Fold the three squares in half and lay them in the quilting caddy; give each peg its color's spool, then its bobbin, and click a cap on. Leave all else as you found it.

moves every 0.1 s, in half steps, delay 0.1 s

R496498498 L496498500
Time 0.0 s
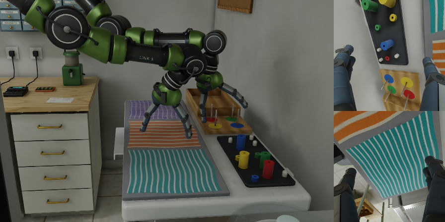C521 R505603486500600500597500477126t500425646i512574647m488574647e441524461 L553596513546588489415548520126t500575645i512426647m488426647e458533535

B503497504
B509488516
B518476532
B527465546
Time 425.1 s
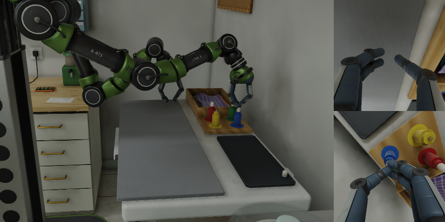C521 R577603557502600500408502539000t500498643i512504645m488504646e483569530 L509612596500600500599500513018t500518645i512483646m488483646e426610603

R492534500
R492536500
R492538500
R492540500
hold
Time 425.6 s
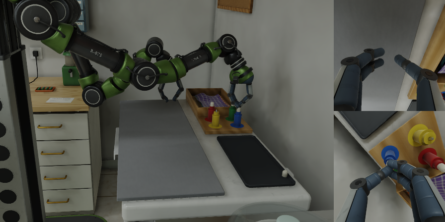C521 R577604557503600500408502539000t500498642i512505645m488504646e483569530 L509611596500600500599500513018t500518645i512483646m488483646e426610603

hold
R492534500t500503500i500496499m500495498
R492526500t500502501i500497500m500496499
R492516500t500501501m500497499
R492508500i500498500
R492502500t500500501
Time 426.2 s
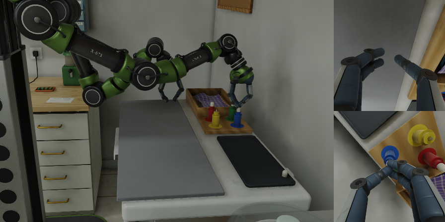C521 R577603557502600500408502539000t500498643i512505646m488504647e483569530 L509612596500600500599500513018t500518645i512483646m488483646e426610603

R492496500m500497499
R494494500t500498501i500500499m500499499
R496494498t500496501i500503500m500503500
Rt500489501i500509501m500510500
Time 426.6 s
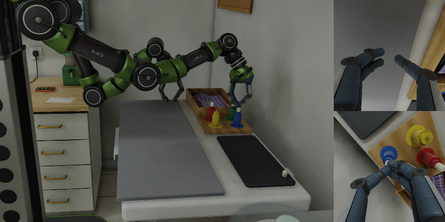C521 R576603557500600500408501539000t500496644i512505646m488504646e483569531 L510612596500600500599500513018t500518645i512483646m488483646e426611603

R500496498t500494501i500505501m500505500
R502498498t500490500i500509500m500509500
R502502498t500494500i500506500m500506500
R502506498
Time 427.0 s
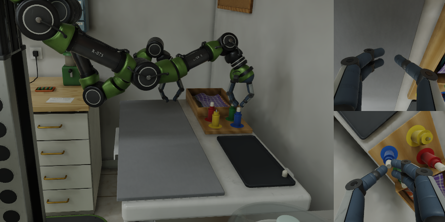C521 R577603557500600500408500539009t500486645i512513646m488512646e483569530 L509611596500600500599500513018t500518645i512483646m488483646e426611603

R500508498
R498510498
R498512498
R498514498
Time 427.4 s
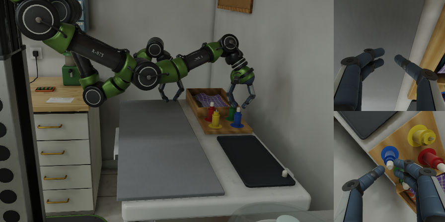C521 R577604557500600500408500539016t500483645i512516647m488516646e483569530 L510612596500600500599500513018t500518645i512483646m488483646e426611603

R498512498
R498508500
R496506500
hold
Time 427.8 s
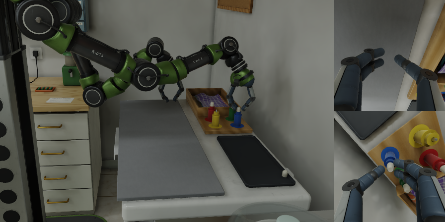C521 R577606557500600500408500539016t500483645i512516647m488516646e483569530 L510612596500600500599500513018t500518645i512483646m488483646e426611603

hold
R498498498
Rt500504500i500496500m500496500
Ri500495500
Rt500504500i500495500m500495500
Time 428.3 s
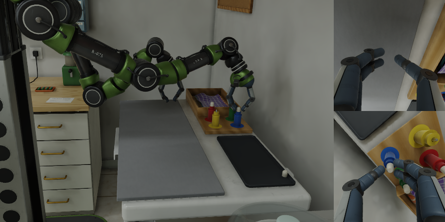C521 R577607557500600500408500539013t500484645i512515647m488514646e483570530 L510612596500600500599500513018t500518645i512483646m488483646e426611603

Rt500505500i500495500m500495500
Ri500495500m500495500
Rt500499500i500495500m500495500
Rt500503499i500498499m500498499
Rt500504498
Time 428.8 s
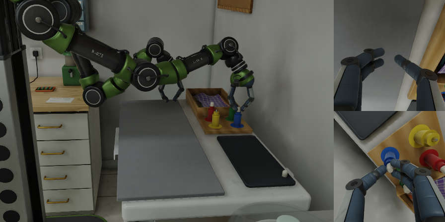C521 R577606557500600500408500539007t500486646i512510647m488510647e483570530 L509612596500600500599500513018t500518645i512483646m488483646e426611603

hold
hold
Rt500503499i500498499
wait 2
R498496500
hold
R498494500
R496492500
hold
R496492500
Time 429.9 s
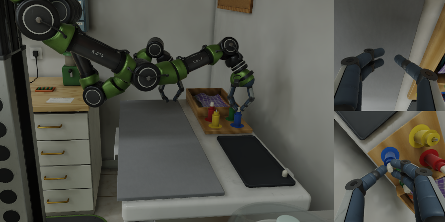C521 R577606557500600500408500539006t500487645i512511647m488510647e483569530 L510612596500600500599500513018t500518645i512483646m488483646e426611603

hold
hold
R498494500
hold
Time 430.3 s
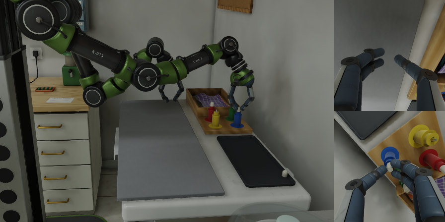C521 R577606557500600500408500539006t500487646i512511647m488510647e483569530 L510612596500600500599500513018t500518645i512483646m488483646e426611603

hold
hold
Rt500502499i500499499
Rt500499500i500500501m500501500
Rt500498500i500502500m500502500
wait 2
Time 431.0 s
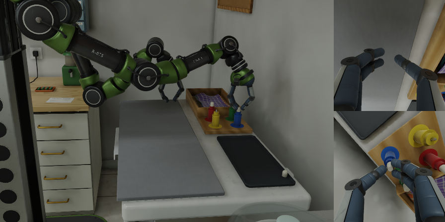C521 R577605557500600500408500539009t500486646i512512647m488512647e483569530 L509612596500600500599500513018t500518645i512483646m488483646e426611603

Rt500498500i500502500m500502500
Rm500502500
Rt500499500
Rt500499500i500502500m500503500
Rm500502500
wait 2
R496496498
R496492498
R498486498
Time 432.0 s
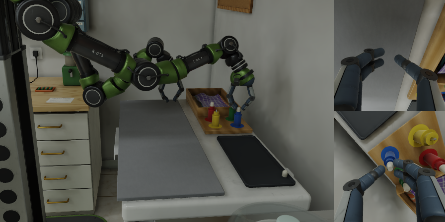C521 R577605557500600500408500539015t500483646i512515647m488515647e483569530 L510612596500600500599500513018t500518645i512483646m488483646e426611603

R498482500
R498480500
R498482500
R498486500
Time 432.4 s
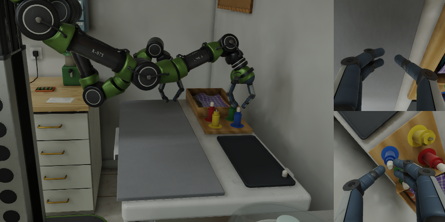C521 R577603557500600500408500539015t500483646i512515647m488515647e483569530 L510612596500600500599500513018t500518645i512483646m488483646e426611603

hold
hold
hold
hold
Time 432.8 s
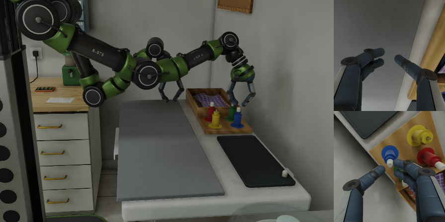C521 R577602557500600500408500539015t500483646i512515647m488515647e484568530 L510612596500600500599500513018t500518645i512483646m488483646e426611603

R499496488
R501496476500502500500
R504496460
R507496450500504500500
R509494438500504500500
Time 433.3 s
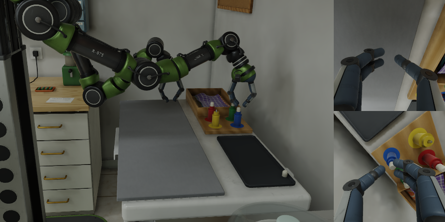C521 R578601554500600500408500539015t500483646i512515647m488515647e484569529 L510612596500600500599500513018t500518645i512483646m488483646e426611603

R512496431500506500500
R512498421500506500500
R515498413500508500500
R515498405500508500500
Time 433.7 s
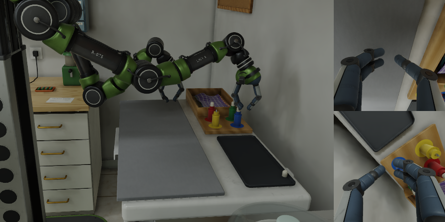C521 R580601543500600500409500542015t500483646i512515647m488515647e485570524 L510612596500600500599500513018t500518645i512483646m488483646e426611603

R517498399500508500500
R518500393500508500500
R518500389500508500500
R518500387500508500500
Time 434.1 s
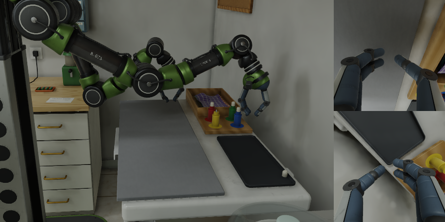C521 R583601527500600500411500546015t500483646i512515647m488515647e487571516 L510612596500600500599500513018t500518645i512483646m488483646e426611603

R520502385500508500500
R520502385500508500500
R520502387500510500500
R518502389500510498500
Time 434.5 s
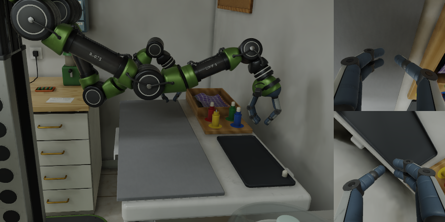C521 R587602508500600500414499550015t500483646i512515647m488515647e489570507 L510612596500600500599500513018t500518645i512483646m488483646e426611603

R518504393500510498500
R515504399500508500500
R515506405500508500500
R513516411498508500500
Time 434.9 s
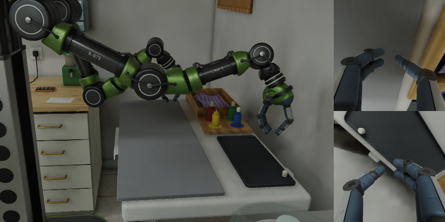C521 R591603490500600501416500555015t500483646i512515647m488515647e491566498 L510612596500600500599500513018t500518645i512483646m488483646e426611603

R513526415498508500500
R512538425
R510546434500506498500
R507548452500506498500
